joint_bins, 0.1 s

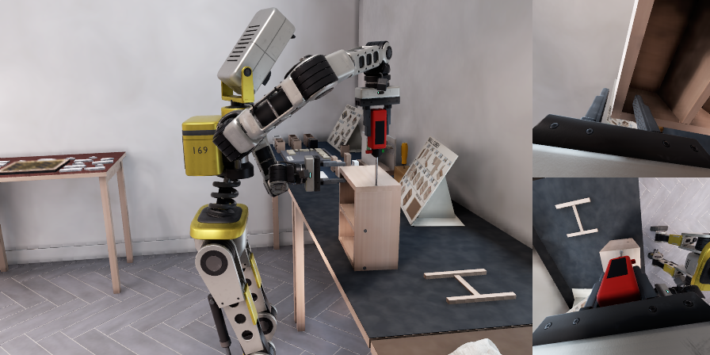R joints 129 33 -106 89 -58 97 133, 436 -146 1216, 2 0 -100, -98 -19 -2, 42. L joints 18 21 -78 134 -67 -92 -25, 363 56 1050, 100 7 0, 0 0 -100, 44. Torso joints 462. Base. Camera 192 -1452 1432, -5 97 -25, 100 4 -3

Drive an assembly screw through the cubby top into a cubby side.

128 128 128 127 128 129 128 74 129 128 122 130 124 123 127 102 127 128 128 128
